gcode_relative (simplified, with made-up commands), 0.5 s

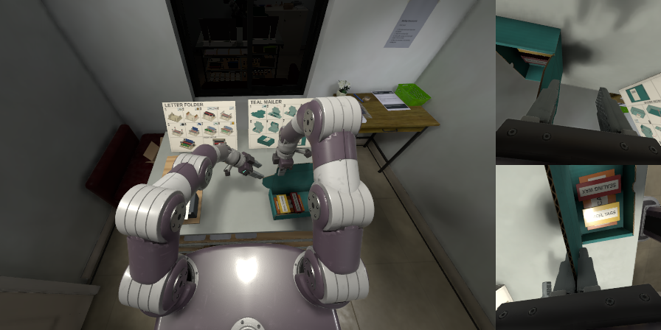R 472 -167 208, -1 -1 -100, -100 -7 1, 6. L 518 -77 155, 4 -72 -69, 100 6 0, 56. Base. Camera 17 -3 865, 60 -2 -80, -4 -100 0

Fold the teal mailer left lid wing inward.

T1 G91 G1 X0.0 Y0.0 Z0.0 A0.0 B0.0 C0.0 S0.5
T2 G91 G1 X-30.2 Y-9.6 Z0.1 A-0.7 B0.0 C0.1 S56.2
